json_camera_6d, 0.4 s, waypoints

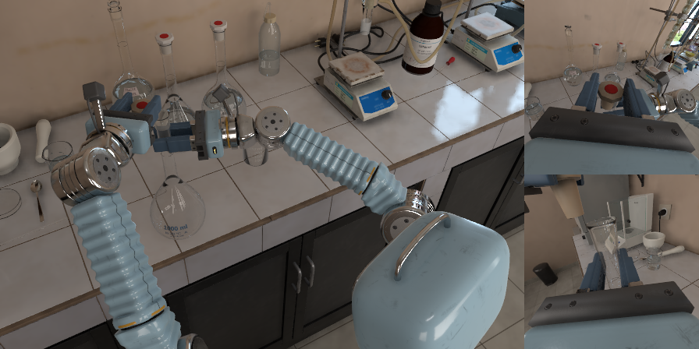R -201 -70 994, -100 10 -2, -8 -72 69, 26. L -212 -125 889, 16 -57 80, 99 12 -11, 41. Camera 939, 0 -70 -72
{"right": {"position": [-0.201, -0.070, 0.994], "rotation": [-0.051, -0.692, -0.720, -0.084, -0.715, 0.694], "gripper": 0.026}, "left": {"position": [-0.212, -0.125, 0.889], "rotation": [0.034, -0.809, -0.586, 0.987, 0.120, -0.108], "gripper": 0.041}}

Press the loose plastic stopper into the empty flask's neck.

{"right": {"position": [-0.201, -0.071, 0.993], "rotation": [-0.050, -0.692, -0.720, -0.084, -0.715, 0.694], "gripper": 0.000}, "left": {"position": [-0.192, -0.148, 0.912], "rotation": [0.034, -0.805, -0.593, 0.987, 0.122, -0.108], "gripper": 0.031}}
